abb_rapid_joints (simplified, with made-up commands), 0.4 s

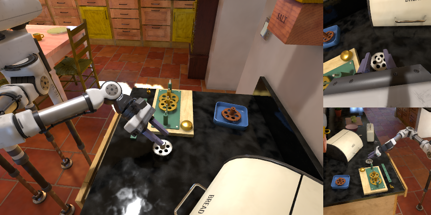R joints 67 100 -84 121 -128 66 71, 825 -52 83, 80 -7 -60, -8 -100 0, 36. Torso joints 578. Base. Camera 943 -419 546, -23 72 -65, 95 31 0
MoveAbsJ [66.8,99.6,-84.4,121.2,-127.9,66.0,70.9], v10, fine, tool0;
g_MoveTo 36.1;
Set_torso [577.8];
Set_base [0.0,0.0,0.0];

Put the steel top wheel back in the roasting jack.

MoveAbsJ [66.6,97.1,-87.5,122.2,-132.3,65.6,72.6], v80, fine, tool0;
Set_base [0.0,0.1,0.0];
